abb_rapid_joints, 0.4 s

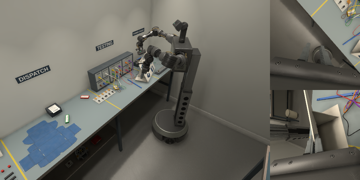R joints 99 51 -118 90 -58 47 64, 478 -303 258, -31 60 -74, 85 -18 -50, 3. L joints 141 61 -123 132 -78 10 160, 437 392 412, 28 1 -96, 4 -100 0, 30. Torso joints 916. Base. Camera 338 1662 1231, 10 -78 -61, -99 -13 0
T_ROB_R: MoveAbsJ [98.9,50.7,-117.8,89.6,-57.8,46.9,64.3], vmax, fine, tool0;
T_ROB_R: g_MoveTo 2.9;
T_ROB_L: MoveAbsJ [140.9,60.9,-123.5,132.3,-78.0,9.7,159.9], vmax, fine, tool0;
T_ROB_L: g_MoveTo 29.7;
Set_torso [916.0];
Set_base [0.0,0.0,0.0];

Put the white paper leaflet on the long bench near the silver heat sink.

T_ROB_R: MoveAbsJ [97.4,50.4,-118.0,88.7,-57.2,46.6,63.7], vmax, fine, tool0;
T_ROB_R: g_MoveTo 4.4;
T_ROB_L: MoveAbsJ [140.9,61.0,-123.5,132.4,-78.0,9.7,159.9], vmax, fine, tool0;
